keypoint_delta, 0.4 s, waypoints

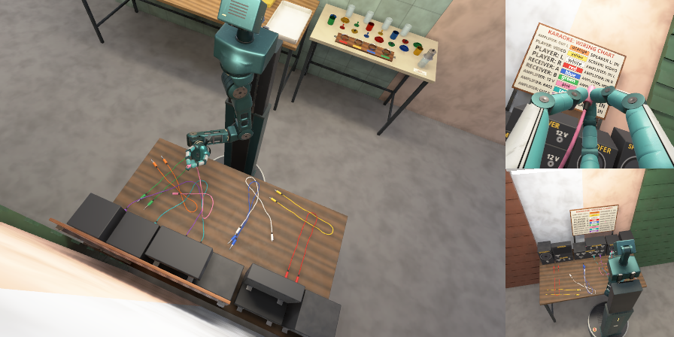R -157 999 536, -22 -50 -84, -98 11 19, 6, tips 0 -12 151, 8 5 150, -11 6 151. Base. Camera 1374, 10 88 47, 99 -11 0

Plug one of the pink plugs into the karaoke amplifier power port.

R505561488485535486497534485t499517490i490490493m516482487 B500500500
